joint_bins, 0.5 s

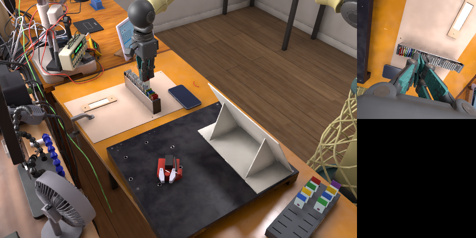R joints 149 77 18 98 -81 -75 16, 630 -663 142, 0 0 -100, -5 -100 0, 0. Torso joints 603. Base. Camera 1157 195 824, -46 -59 -67, -78 62 -1

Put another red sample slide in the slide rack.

119 126 126 126 128 138 127 0 128 128 128 128
